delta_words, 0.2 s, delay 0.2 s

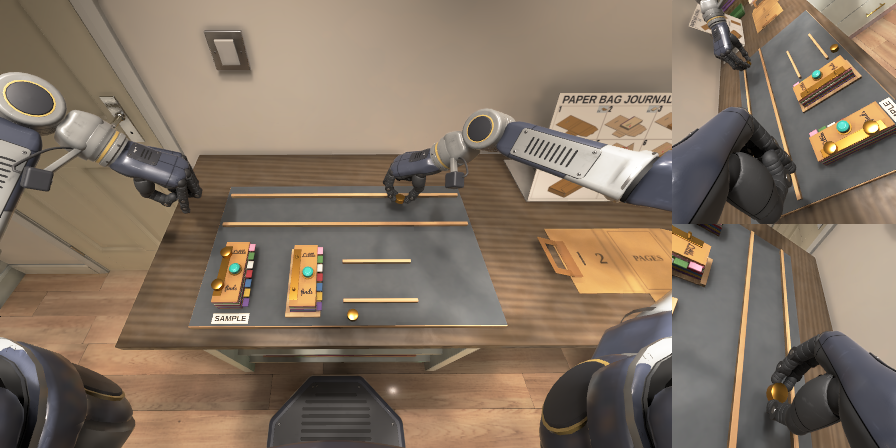R 156 492 438, 0 100 1, -91 0 41, 16, tips 15 30 125, 24 60 125, 6 61 126, -10 41 57, -22 41 52. L -294 408 333, 0 100 0, -100 0 -9, 0, tips 21 -44 80, 17 -47 124, 6 -44 74, -10 -40 66, -22 -39 59. Base. Head 0 54. Camera 1475, 0 81 58, 100 0 0

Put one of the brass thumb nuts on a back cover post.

R left 87 near 51 ccw 34 close 15t500512497i499495498m500493497r500501499l500500500 L right 0t501500501i500499501m500500500r500500500l500501501 B500500500
